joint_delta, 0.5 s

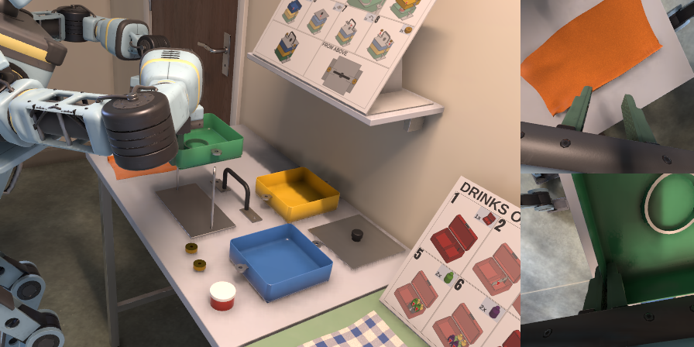R joints 142 68 -106 131 101 -90 -28, 376 -296 191, 1 0 -100, 100 -1 1, 3. L joints 114 31 -90 99 -84 86 -69, 479 100 108, -12 -11 -99, -68 74 0, 40. Torso joints 406. Base. Camera -51 -1208 711, 52 71 -48, 83 -54 9

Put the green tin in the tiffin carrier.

R485507482512472525504497 B500500500
